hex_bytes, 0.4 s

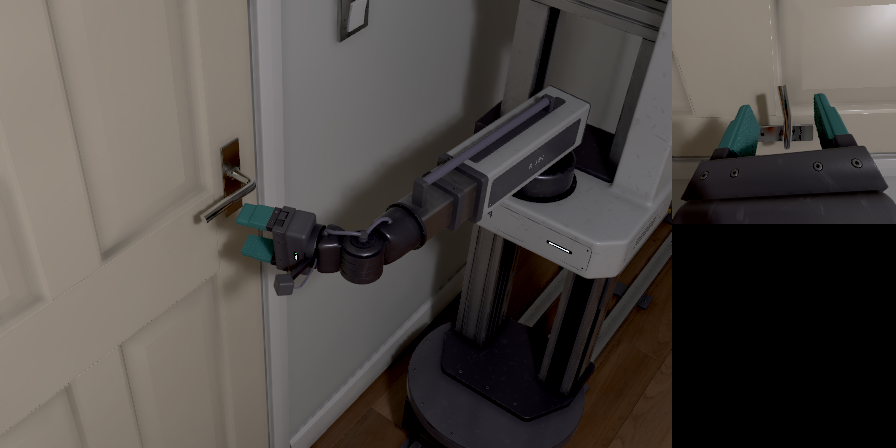R -114 885 996, -95 0 30, -5 -99 -13, 64. Camera 1905, 2 66 75, 100 -2 0

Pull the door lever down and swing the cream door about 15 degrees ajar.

76D7EE98B7F07FD7EE7E1
